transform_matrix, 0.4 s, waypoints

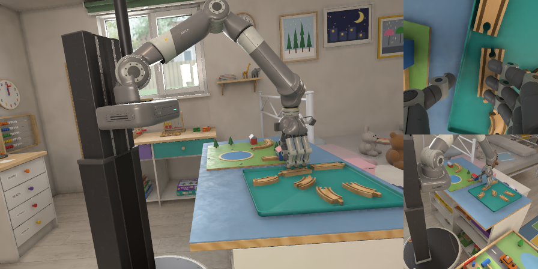R 588 201 831, -3 6 -100, 47 -88 -7, 51, tips 0 -38 176, 30 36 179, 0 36 179, -30 36 179. Base. Camera 591 -783 1121, -34 92 -17, 94 33 -10
matrix: 0.883 0.468 -0.031 0.588 0.469 -0.881 0.061 0.201 0.002 -0.069 -0.998 0.831; gripper: 0.051; thumb: 0.000 -0.038 0.176; index: 0.030 0.036 0.179; middle: 0.000 0.036 0.179; ring: -0.030 0.036 0.179
base: 0.000 0.000 0.000

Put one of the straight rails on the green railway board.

matrix: 0.883 0.470 0.002 0.604 0.470 -0.883 0.001 0.170 0.002 0.000 -1.000 0.843; gripper: 0.050; thumb: 0.000 -0.039 0.176; index: 0.030 0.037 0.179; middle: 0.000 0.035 0.179; ring: -0.030 0.035 0.178
